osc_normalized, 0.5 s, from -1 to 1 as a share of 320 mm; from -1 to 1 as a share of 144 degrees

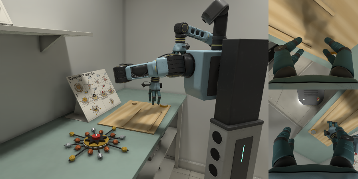R 323 39 334, 0 0 -100, 0 100 0, 112, tips 19 -66 131, 19 66 131, -19 66 131, -19 -66 131. L 398 166 85, -1 1 -100, 98 -19 -1, 57, tips 19 37 131, 19 -37 131, -19 -36 131, -19 37 131. Base. Camera -693 732 464, 91 -35 -24, -36 -93 1

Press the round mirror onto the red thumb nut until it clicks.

[0.000, -0.003, 0.000, 0.000, 0.000, 0.000, -1.00, 0.000, 0.000, 0.000, 0.000, 0.000, 0.000, 0.000, 0.000, 0.000, 0.000, 0.000, 0.000, 0.172, -0.291, -0.048, -0.002, -0.001, 0.123, -0.03, 0.000, 0.000, 0.000, 0.000, 0.000, 0.000, 0.000, 0.000, 0.000, 0.000, 0.000, 0.000, 0.000, 0.000, 0.000]
